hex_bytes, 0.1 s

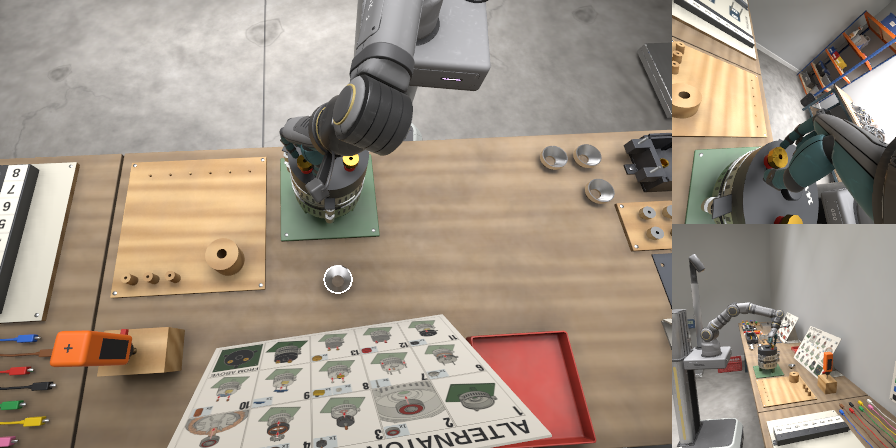R -42 483 281, 3 100 -1, -74 3 68, 21, tips 12 17 104, 13 63 105, 6 37 57. Base. Camera 674, 1 94 35, 100 -1 0

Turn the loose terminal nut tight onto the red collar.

7FF80D7FB7E47F07D6BAA80080080080080080080080180E800800800
